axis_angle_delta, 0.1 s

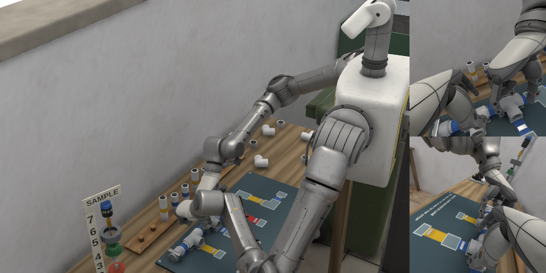R 493 89 66, -27 6 -96, 20 98 0, 40, tips 12 10 134, 16 87 136, 7 46 79, -11 44 69. L 533 163 77, -3 -33 -94, -99 11 -1, 31, tips 13 -18 134, 16 -84 136, 7 -47 80, -11 -44 71. Base. Camera -135 1336 1245, 40 -75 -52, -89 -45 -4

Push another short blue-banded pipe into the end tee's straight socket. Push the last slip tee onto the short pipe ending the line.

right position: -0.6 -3.6 1.4; rotation: 0.01 0.16 0.99 3.5; gripper: 3.8; thumb: 0.1 0.3 0.0; index: 0.0 0.0 0.0; middle: 0.0 0.1 0.1; ring: 0.0 0.0 0.2
left position: 0.0 0.0 0.0; gripper: 3.2; thumb: 0.0 0.1 0.0; index: 0.0 0.0 0.0; middle: 0.0 0.0 0.0; ring: 0.0 0.0 0.0
base: 0.0 0.0 0.0
